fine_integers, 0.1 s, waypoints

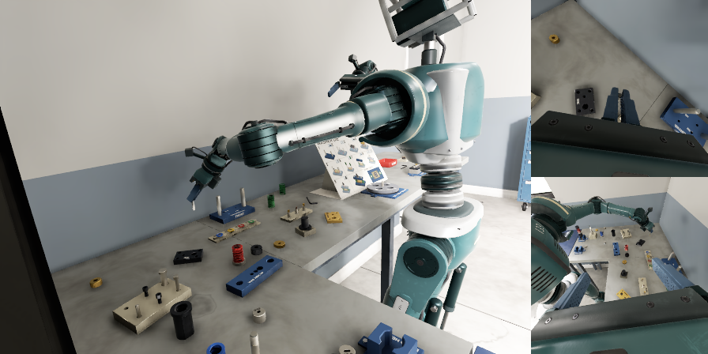R 358 -105 466, -5 90 -44, 99 11 11, 110. L 578 472 177, 55 34 -76, 53 -85 0, 7. Base. Camera -282 925 461, 71 -66 -24, -69 -72 -8
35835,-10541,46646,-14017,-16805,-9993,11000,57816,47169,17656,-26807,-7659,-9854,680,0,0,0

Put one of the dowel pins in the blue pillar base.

35843,-10568,46549,-14014,-16803,-9995,11000,63941,36901,20406,-27682,-5349,-10543,0,10,-4,-1
